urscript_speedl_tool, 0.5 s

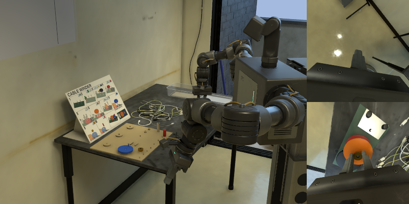R 298 825 2211, 0 100 0, -100 0 -10, 25. L 53 722 1177, -42 91 -5, -12 0 99, 0. Base. Camera 925, 0 34 94, 100 0 0

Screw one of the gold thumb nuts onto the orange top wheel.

speedl(in_tool([0.000, 0.000, 0.000, 0.00, 0.00, 0.01]), a=5) # right
rq_move(174) # right
speedl(in_tool([0.000, 0.000, 0.000, 0.00, 0.00, 0.00]), a=5) # left
rq_move(255) # left
set_base([0.000, 0.000, 0.000])
